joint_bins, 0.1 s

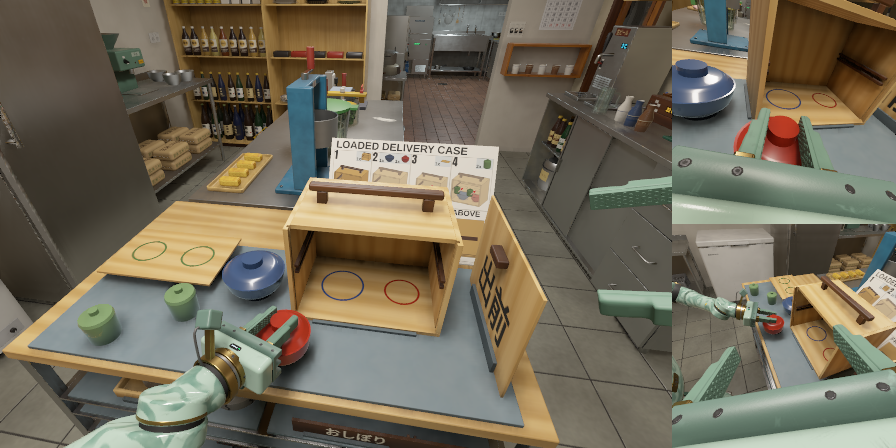R joints 47 52 -1 129 -102 90 -52, 419 -184 1203, 35 85 -40, 93 -27 25, 110. L joints 17 43 -40 123 -10 -42 -109, 521 162 931, 92 -33 -20, -34 -94 0, 33. Torso joints 313. Base. Head 9 33. Camera 164 14 1369, 83 12 -55, 15 -99 0

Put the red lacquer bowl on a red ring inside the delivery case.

128 128 128 128 128 128 128 255 130 111 123 125 123 114 126 0 128 128 128 128 128 128
